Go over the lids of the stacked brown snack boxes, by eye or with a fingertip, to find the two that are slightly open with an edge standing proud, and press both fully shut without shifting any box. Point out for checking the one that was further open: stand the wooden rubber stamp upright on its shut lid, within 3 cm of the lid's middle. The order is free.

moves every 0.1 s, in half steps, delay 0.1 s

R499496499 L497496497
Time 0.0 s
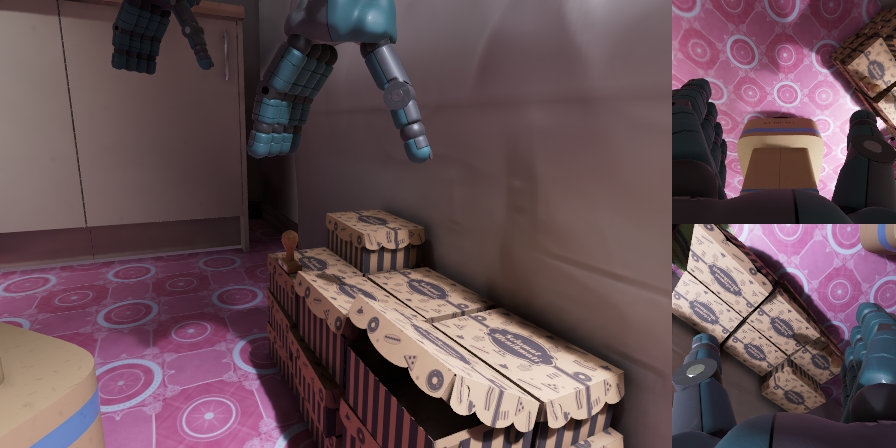C514 R498502377499600500407499536156t500404681i543593684m514593684r486593684l457593684e478422297 L408465480500600500594500465156t500597680i543407683m514407683r486407683l457407683e351428426

R508504494501500499500t500506500i500494500m500494500r500494500l500494500
R521516487506500497500t500511500i500489500m500489500r500489500l500489500
R532526478510500495500t500511500i500489500m500489500r500489500l500489500
R539532473513500495500t500510499i500489500m500489500r500489500l500489500
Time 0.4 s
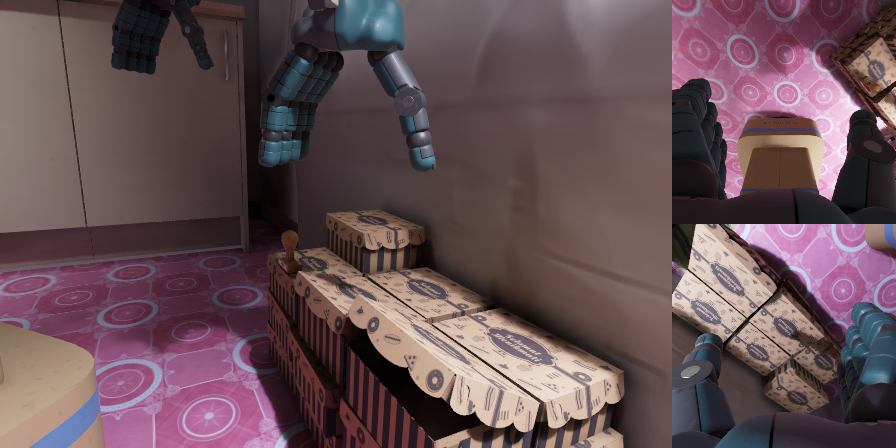C514 R502506375500600503407499536148t500411682i543585684m514585684r486585684l457585684e478422296 L407465480500600500594500465156t500597680i543407683m514407683r486407683l457407683e351428426

R540534472513500495500t500509499i500489500m500489500r500489500l500489500
R540534472513500495500t500510499i500489499m500489499r500489499l500489499
R541534473514500494500t500510499i500490499m500490499r500490499l500490499
R541534473512500492500t500510500i500489500m500489500r500489500l500489500
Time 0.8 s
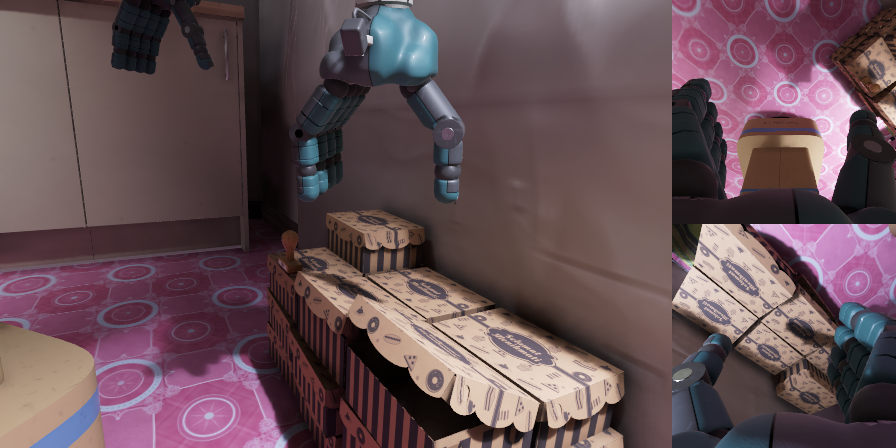C514 R511514370503599512407499536124t500422681i543572684m514572684r486572684l457572684e476420291 L407465480500600500594500465156t500597680i543407683m514407683r486407683l457407683e351428426

R541536470511500494500t500511500i500488500m500488500r500488500l500488500
R540536472513500495500t500511500i500488500m500488500r500488500l500488500
R540536472514500494500t500511500i500488500m500488500r500488500l500488500
R541534473512500492500t500511500i500488500m500488500r500488500l500488500
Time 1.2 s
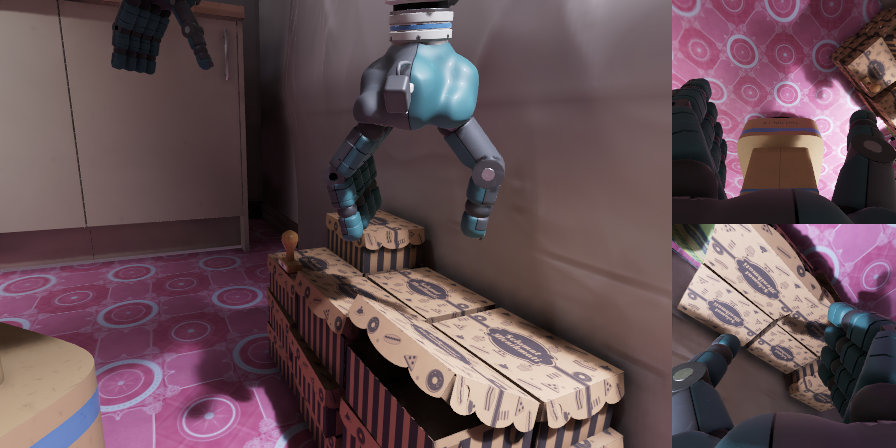C514 R520522364506598520406499535102t500431681i543560684m514560684r486560684l457560684e474421288 L407465480500600500594500465156t500597680i543407683m514407683r486407683l457407683e351428426

R540536474511500494500t500511500i500488500m500488500r500488500l500488500
R540536474511500494500t500511500i500488500m500488500r500488500l500488500
R536538473511502494500t500511500i500488500m500488500r500488500l500488500
R530542473511502494500t500511500i500495500m500495500r500495500l500495500
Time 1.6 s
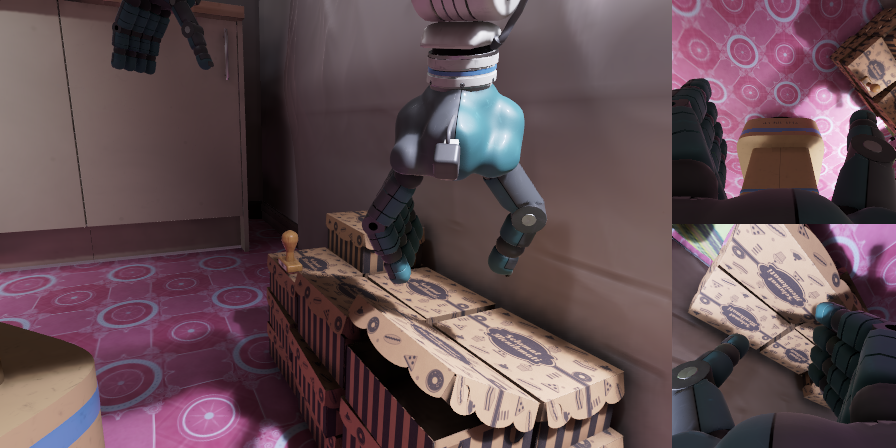C514 R530532358511595530406499535074t500444681i543544684m514544684r486544684l457544684e472425289 L408465480500600500594500465156t500597680i543407683m514407683r486407683l457407683e351428426

R513546477510500495500t500512500i500495500m500495500r500495500l500495500
R489550482t500511500
R476548488t500504499i500496499m500496499r500496499l500496499
R473546488t500502500i500498500m500498500r500498500l500498500
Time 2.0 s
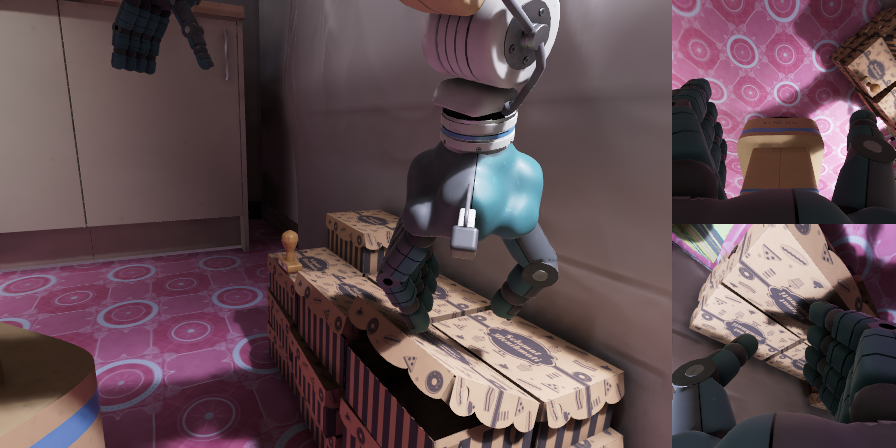C514 R532544354513593535407499535057t500455681i543538684m514538684r486538684l457538684e468432292 L407465480500600500594500465156t500597680i543407683m514407683r486407683l457407683e351428426

R478542491t500502500
R484538494t500508499i500497500m500497500r500497500l500497500
R487534496t500514497i500495499m500495499r500495499l500495499
R490532496t500513497
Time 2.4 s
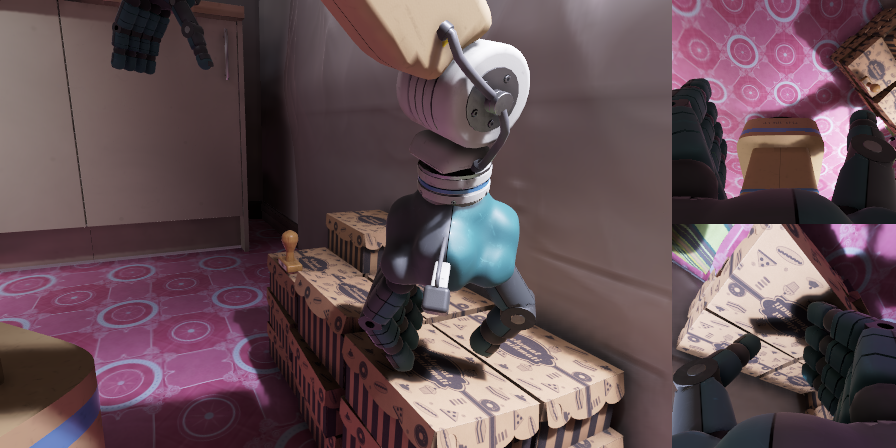C514 R528554352513593535407500536051t500459680i543536683m514536683r486536683l457536683e464439296 L407465480500600500594500465156t500597680i543407683m514407683r486407683l457407683e351428426

R496520499t500499500i500502500m500502500r500502500l500502500
R497512497i500504501
Rt500493502i500505501
Ri500505501
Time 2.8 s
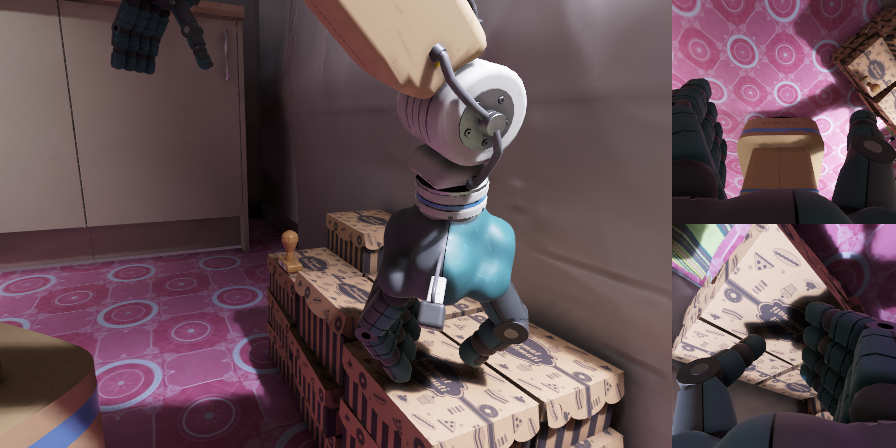C514 R528556352512593535407499536044t500464679i543534682m514534682r486534682l457534683e463441300 L407465480500600500594500465156t500597680i543407683m514407683r486407683l457407683e351428426

Ri500505502
R496496499i500505502
R496474499i500505502
R492452517i500505502
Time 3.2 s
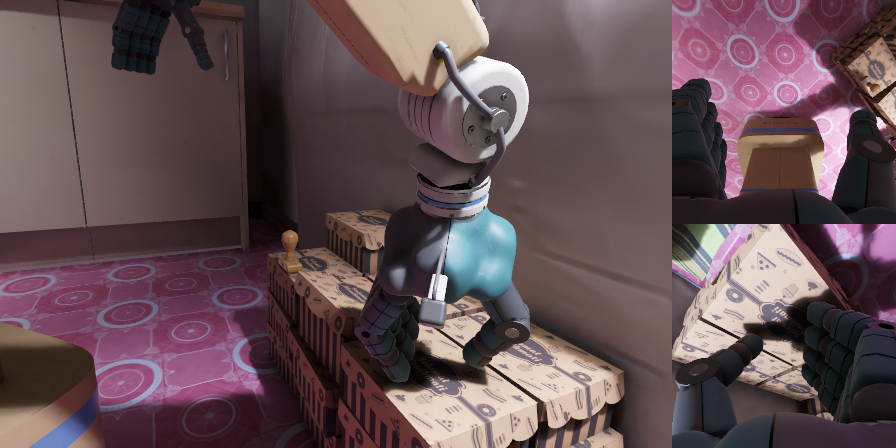C514 R527555351511593534407498536050t500460680i543537683m514537683r486537683l457537683e464441299 L408466480500600500594500465156t500597680i543407683m514407683r486407683l457407683e351428426

R485438543i500502501
R474450569i500501500
R468472587i500501500 L497498500
R467484597i500499500
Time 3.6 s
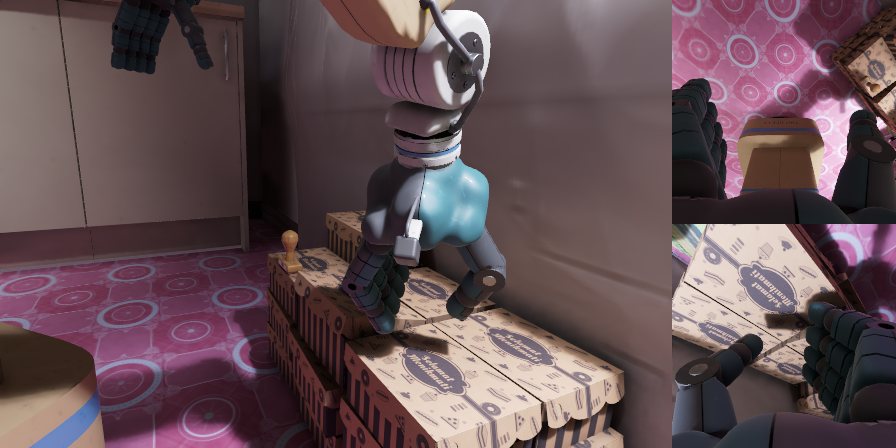C514 R524546360513593535407500536051t500460680i543537684m514537684r486537684l457537684e464437293 L407465480500600500594500465156t500597680i543407683m514407683r486407683l457407683e351428426

R464484600i500500501
R464484598i500501500
R464486598i500501500
R466500583i500501500
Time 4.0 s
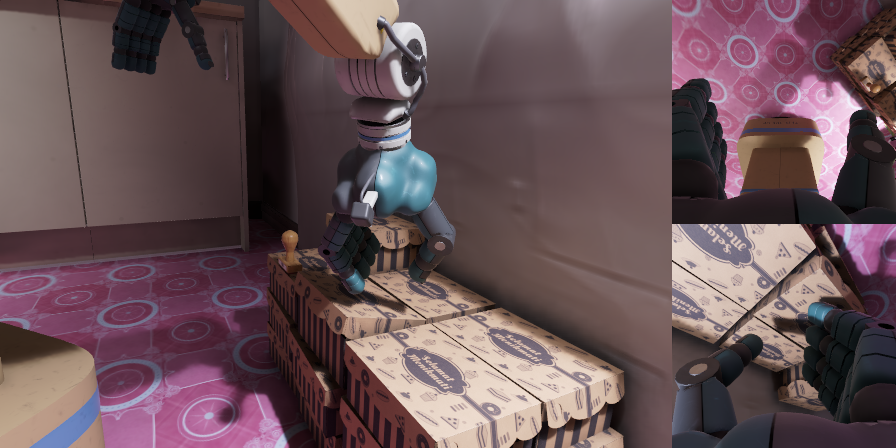C514 R517544382513593535407500536051t500460680i543537683m514537683r486537683l457537683e462443302 L408465480500600500594500465156t500597680i543407683m514407683r486407683l457407683e351428426

R467520562i500501500
R473538532i500500501
R482544508i500500501
R487544496i500500501
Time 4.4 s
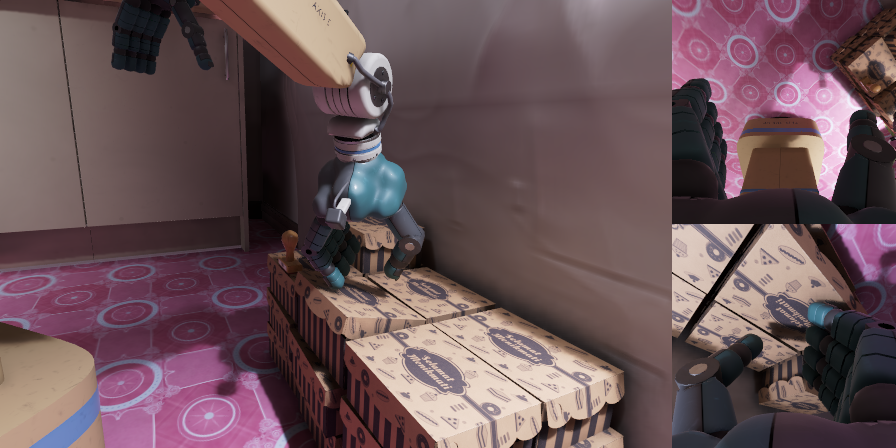C514 R510550397513593535407500536051t500460680i543537683m514537683r486537683l457537683e458450313 L407465480500600500594500465156t500597680i543407683m514407683r486407683l457407683e351428426

R490538496i500501500
R494522497i500501500
Ri500501500
R498508496
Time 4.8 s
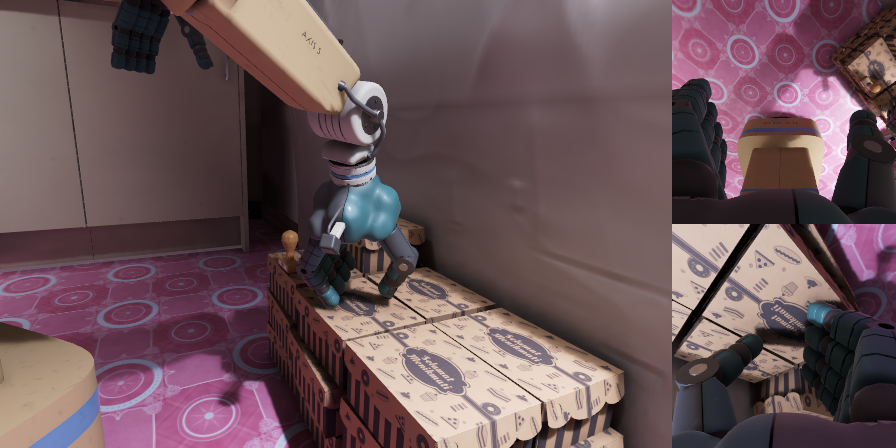C514 R509556396512593535407499536050t500460680i543536683m514536683r486536683l457536683e455453317 L407465480500600500594500465156t500597680i543407683m514407683r486407683l457407683e351428426

hold
Ri500502501
R498492496
R498470496
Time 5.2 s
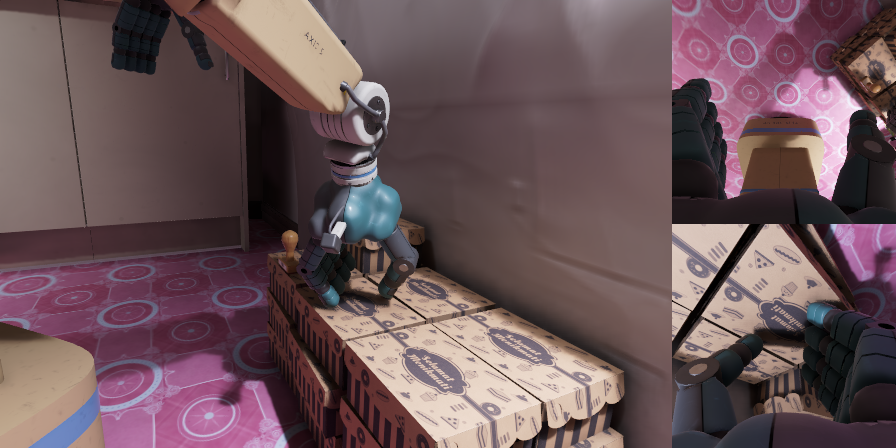C514 R509556396511593535407498536050t500460680i543536683m514536683r486536683l457536683e456453318 L407465480500600500594500465156t500597680i543407683m514407683r486407683l457407683e351428426

R488446510501502493500
R467430530501502493500i500501500
R446438546503502494500
R431452559501504496500
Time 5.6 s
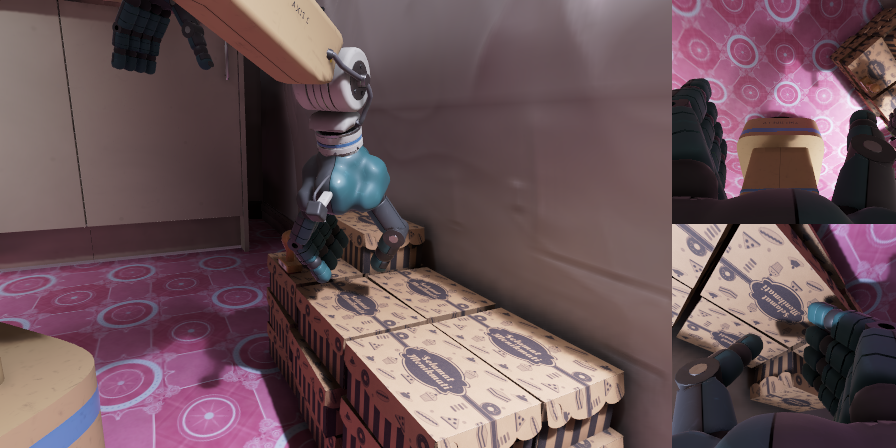C514 R505547399515593535407501536051t500460680i543537683m514537683r486537683l457537683e455452312 L408465480500600500594500465156t500597680i543407683m514407683r486407683l457407683e351428426

R423462568501504496500
R421464571500504494500
R422464569500504494500
R422464569501504496500
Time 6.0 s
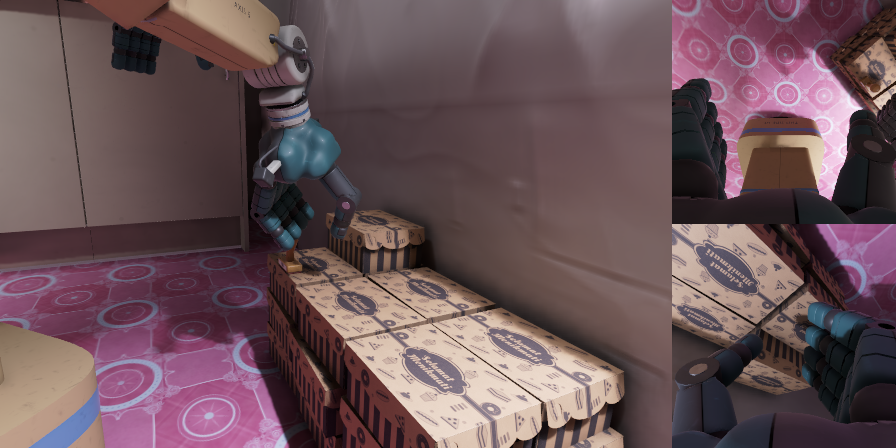C514 R488537415520592535408505540051t500460680i543537683m514537683r486537683l457537683e445458316 L407465480500600500594500465156t500597680i543407683m514407683r486407683l457407683e351428426

R433470558501504496500
R448476544
R467484527501500499500
R486492512
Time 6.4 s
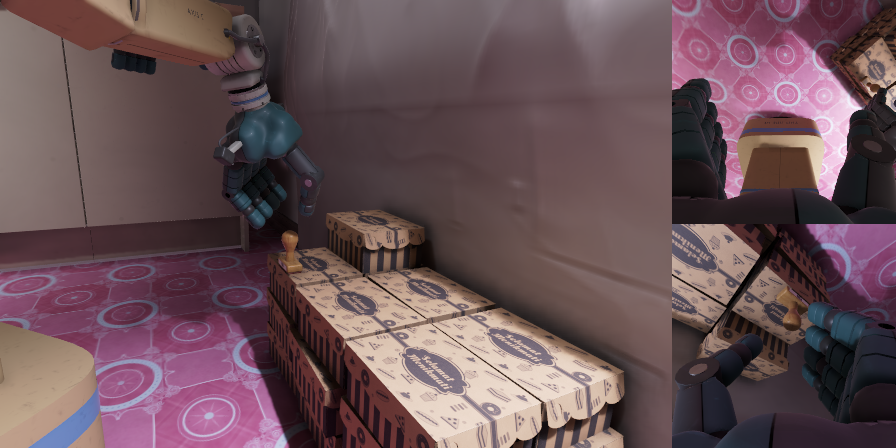C514 R476532426523591534409507542051t500460680i543537683m514537683r486537683l457537683e432464326 L407465480500600500594500465156t500597680i543407683m514407683r486407683l457407683e351428426

hold
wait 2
R499496499
hold
R499492499
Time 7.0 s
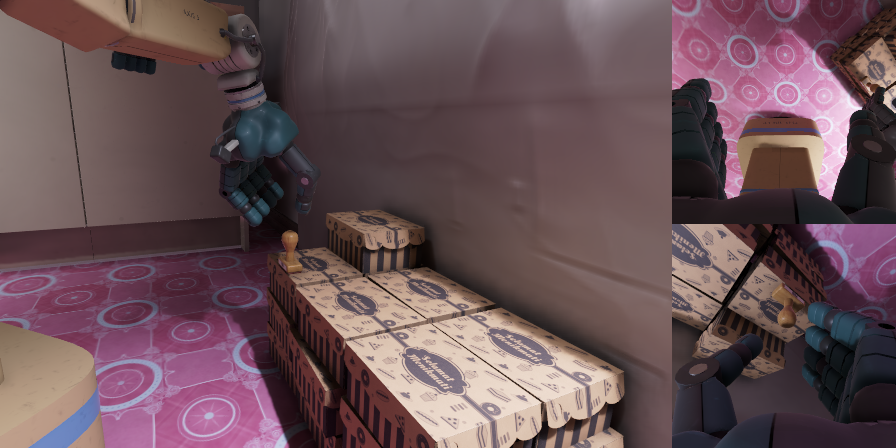C514 R474531428523591535409507542051t500460680i543537683m514537683r486537683l457537683e431464327 L407465480500600500594500465156t500597680i543407683m514407683r486407683l457407683e351428426

hold
hold
hold
R500518503
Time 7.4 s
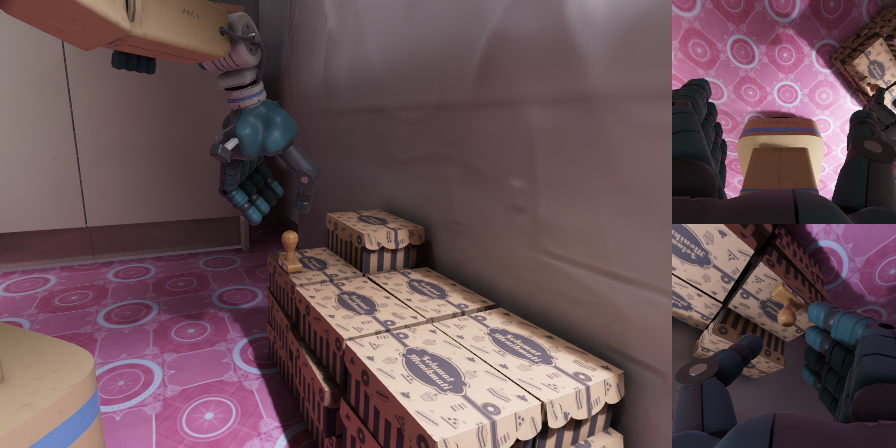C514 R474531428523591535409507542051t500460680i543537683m514537683r486537683l457537683e431464327 L407465480500600500594500465156t500597680i543407683m514407683r486407683l457407683e351428426

R503540508
R506554511
R506554514
R506546511
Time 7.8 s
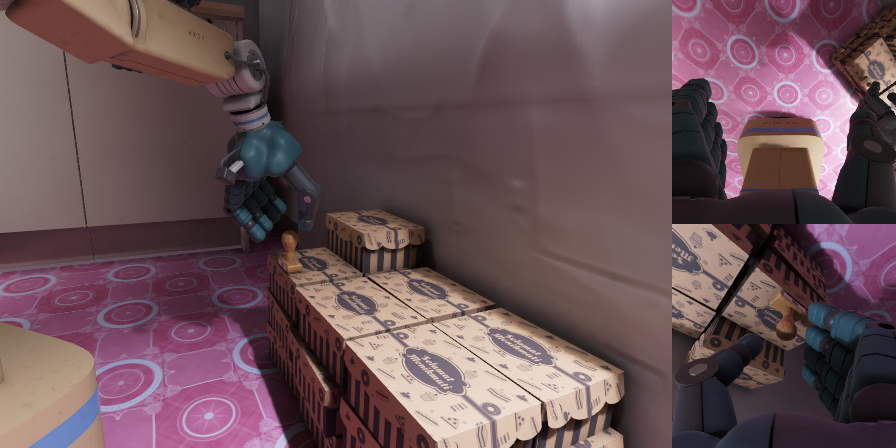C514 R475541430523591535409507542051t500460680i543537683m514537683r486537683l457537683e431465330 L407465480500600500594500465156t500597680i543407683m514407683r486407683l457407683e351428426

R506532508
R502516504
hold
hold
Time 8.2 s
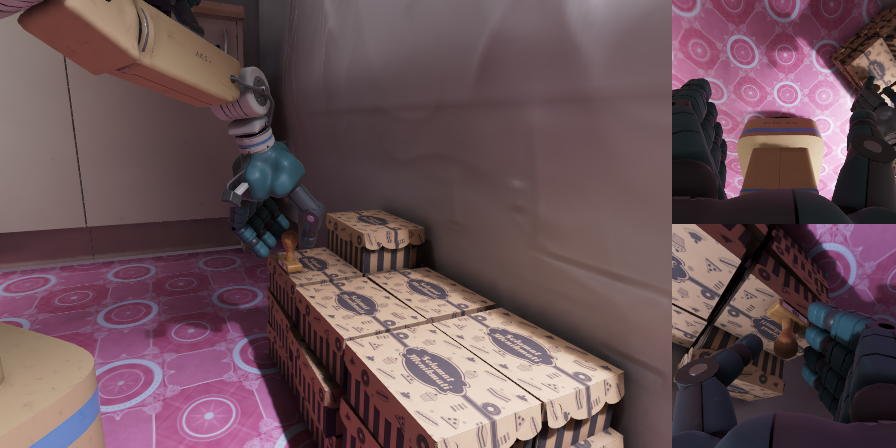C514 R476548431523591535409507542051t500460680i543537683m514537683r486537683l457537683e431464334 L407465480500600500594500465156t500597680i543407683m514407683r486407683l457407683e351428426

hold
Rt500503500i500498500m500498500r500498500l500498500
Rt500509500i500492500m500492500r500492500l500492500
Rt500512500i500488500m500488500r500488500l500488500
Rt500512500i500488500m500488500r500488500l500488500
Rt500512500i500488500m500488500r500488500l500488500
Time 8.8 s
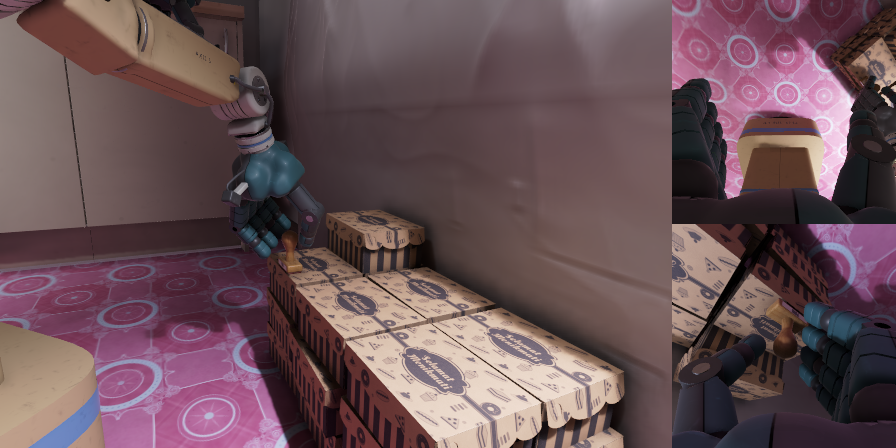C514 R476548431523591535409507542039t500465680i543531683m514531683r486531683l457531683e431464334 L407465480500600500594500465156t500597680i543407683m514407683r486407683l457407683e351428426

Rt500503499i500499500m500499500r500499500l500499500
Rt500506498i500499499m500499499r500499499l500499499
Rt500509497i500498499m500498499r500498499l500498499
R500492500t500510497i500496499m500496499r500496499l500496499
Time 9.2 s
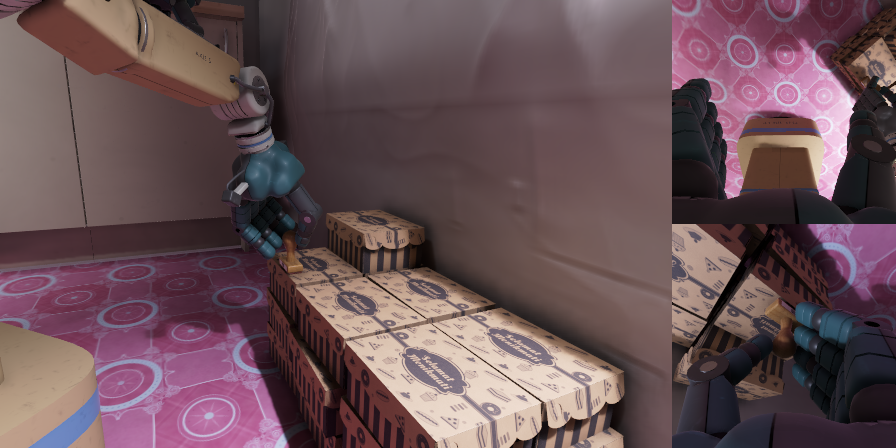C514 R476548431523591535409507542025t500473680i543524683m514524683r486524683l457524683e431464334 L407465480500600500594500465156t500597680i543407683m514407683r486407683l457407683e351428426

R500478500r500496499
R499464499i500496499m500496499r500495499l500496499
R499458499
R499460499
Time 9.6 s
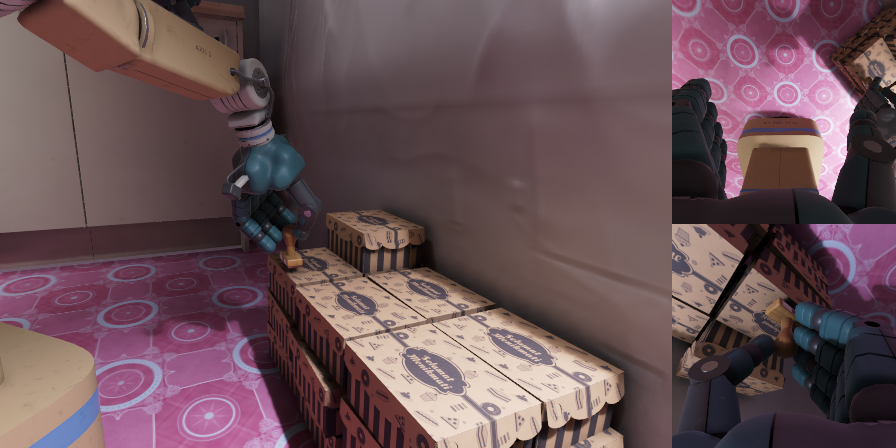C514 R476544431523591535409507542022t500475679i543523683m514523683r486523683l457523683e431464333 L407465480500600500594500465156t500597680i543407683m514407683r486407683l457407683e351428426

R500474500
R500490500
hold
hold
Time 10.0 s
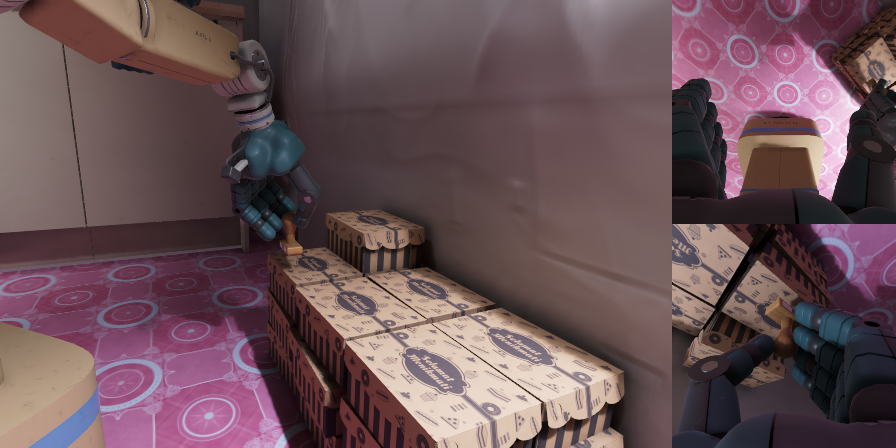C514 R476539431523591535409507542021t500475679i543523683m514523683r486523683l457523683e432464332 L407465480500600500594500465156t500597680i543407683m514407683r486407683l457407683e351428426

R511496480500504500500
R525496455500506500500
R540496433501508499500
R548498419501510499500
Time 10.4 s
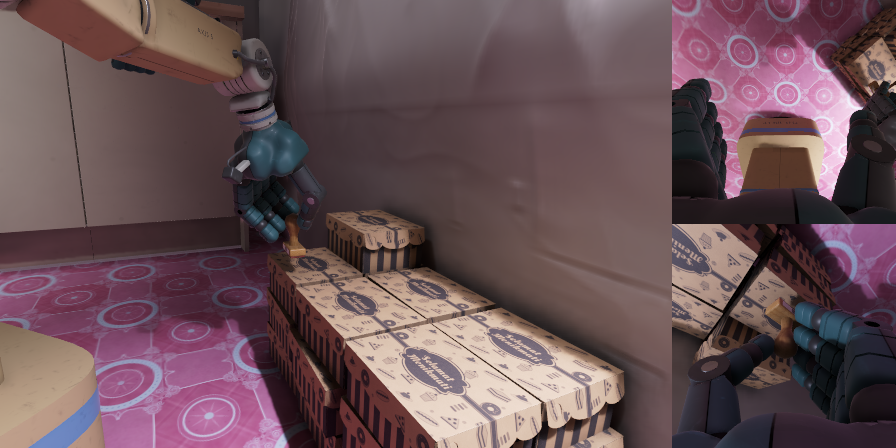C514 R478539428524591534410507543021t500475679i543523683m514523683r486523683l457523683e434464328 L407465480500600500594500465156t500597680i543407683m514407683r486407683l457407683e351428426

R553498410500510500500
R555498409500510500500
R556496410500510500500
R555496409499512499500
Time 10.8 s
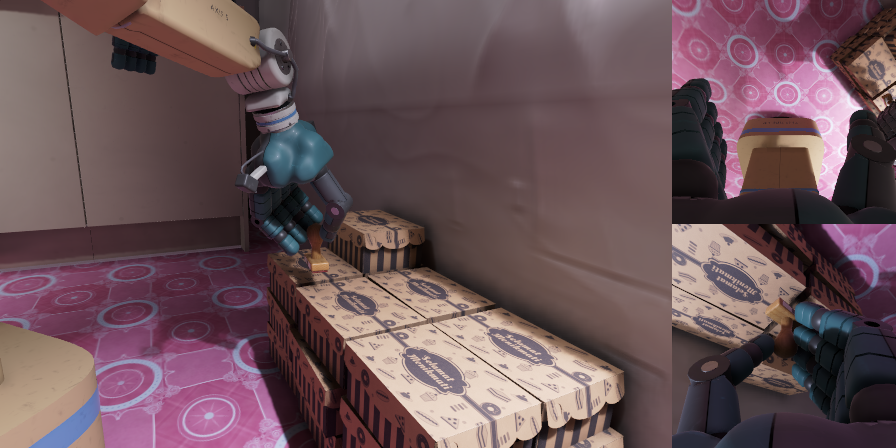C514 R491539408527591533414507550021t500475679i543523683m514523683r486523683l457523683e441459312 L407465480500600500594500465156t500597680i543407683m514407683r486407683l457407683e351428426

R555496409499512499500
R555498409500510500500
R556498410500510500500
R556496410500512497500
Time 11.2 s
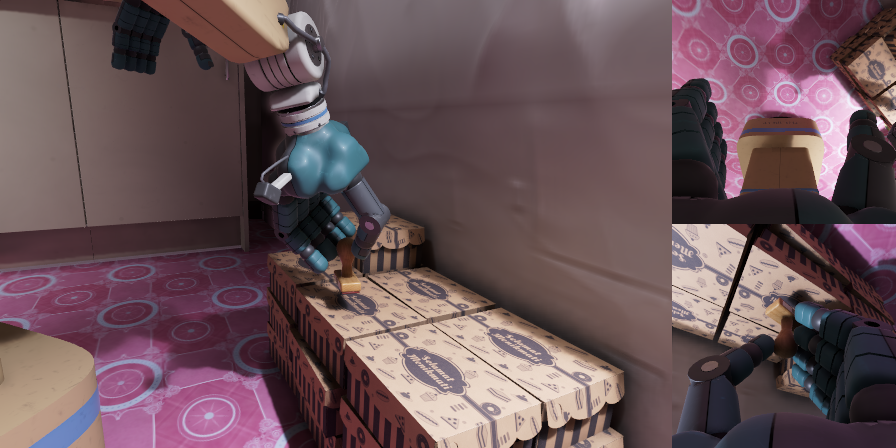C514 R503539388529591530418507558021t500475679i543523683m514523683r486523683l457523683e449450298 L407465480500600500594500465156t500597680i543407683m514407683r486407683l457407683e351428426

R553496410500512497500
R553496407499510499500
R555496409499510499500
R553498413499510499500
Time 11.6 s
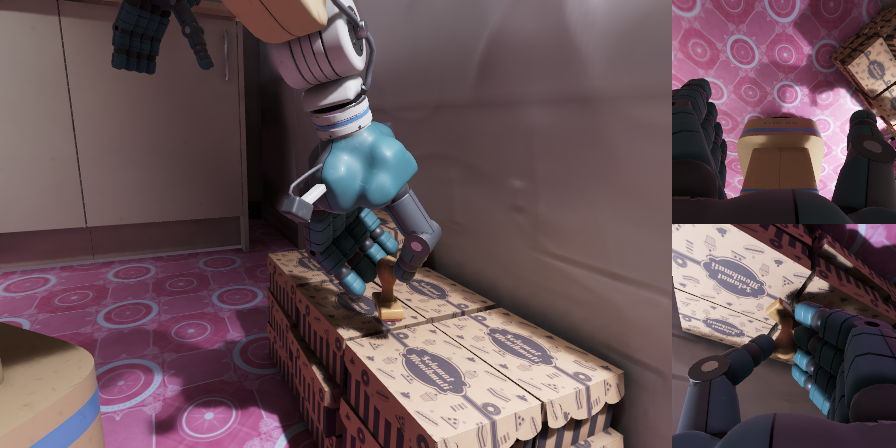C514 R515539368532591528424507564021t500475679i543523683m514523683r486523683l457523683e456440287 L407465480500600500594500465156t500597680i543407683m514407683r486407683l457407683e351428426

R543512428500510500500
R529526448501508499500
R515536473
R501534493499502499500
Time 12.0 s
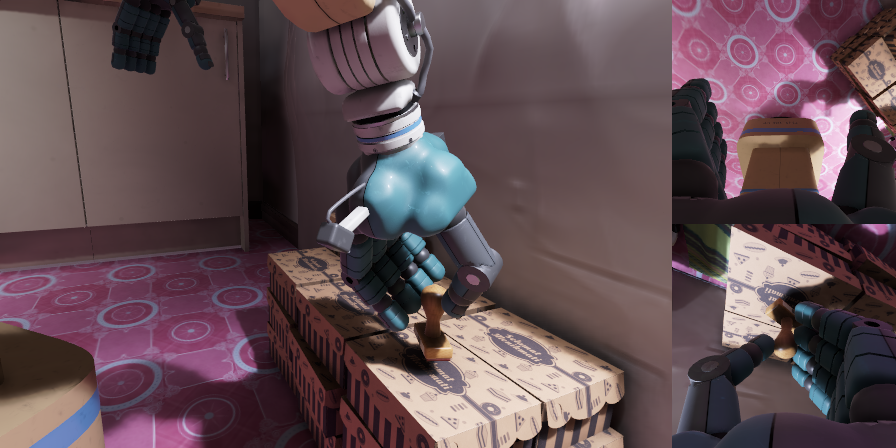C514 R525543352534591526428507570021t500475679i543523683m514523683r486523683l457523683e458435283 L407465480500600500594500465156t500597680i543407683m514407683r486407683l457407683e351428426

R497518500
R496504502
hold
R499498499
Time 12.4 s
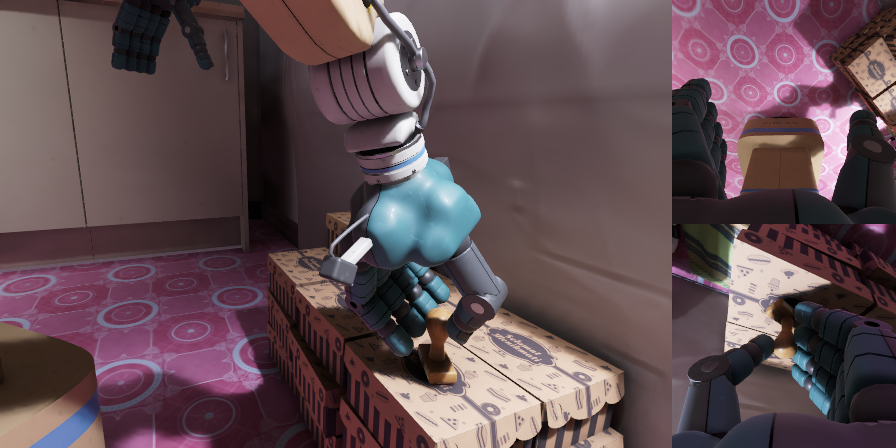C514 R525548351534591525429507570021t500475679i543523683m514523683r486523683l457523683e457439286 L407465480500600500594500465156t500597680i543407683m514407683r486407683l457407683e351428426

Rt500506498i500497499m500497499l500497499
Rt500502500i500499500m500499500r500499500l500499500
R497496500t500499500i500501500m500501500r500501500l500501500
R499494499t500499500i500502500m500502500r500502500l500502500
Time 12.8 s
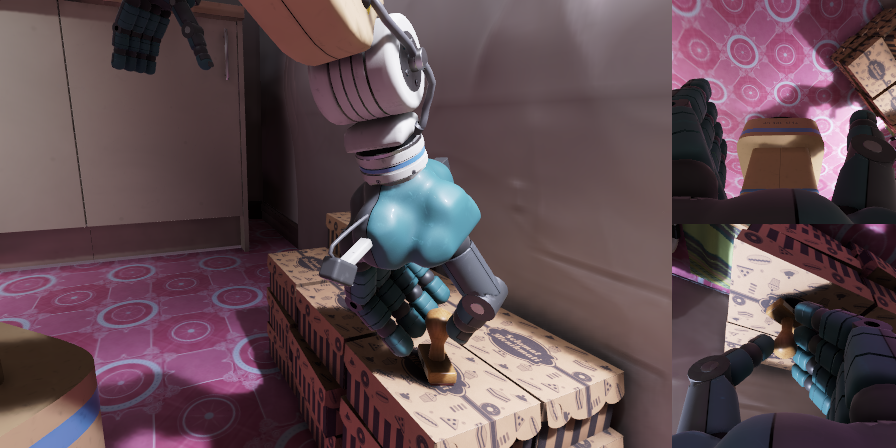C514 R526548351534590525429507570022t500475680i543523683m514523683r486523683l457523683e457439286 L407465480500600500594500465156t500597680i543407683m514407683r486407683l457407683e351428426

R499494499t500498500i500502500m500502500r500502500l500502500
Rt500498500i500503500m500503500r500503500l500503500
R497490500500500500500t500494500i500506500m500506500r500506500l500506500
R493476496t500488500i500511500m500511500r500512500l500511500
